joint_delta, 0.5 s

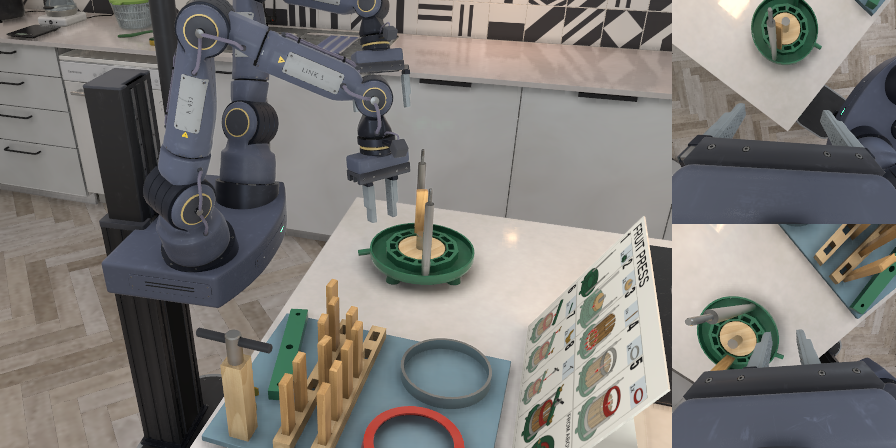R joints -55 27 -47 98 -9 62 62, 456 -158 181, 12 -12 -99, -73 -69 0, 35. L joints -12 -3 -5 103 0 69 -56, 392 186 275, 19 -36 -91, -88 -48 1, 110. Torso joints 578. Base. Camera 643 -1271 789, -21 85 -49, 97 24 -1

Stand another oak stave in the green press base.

R522253456657284398231500 L500501500499499500500500 B500500500
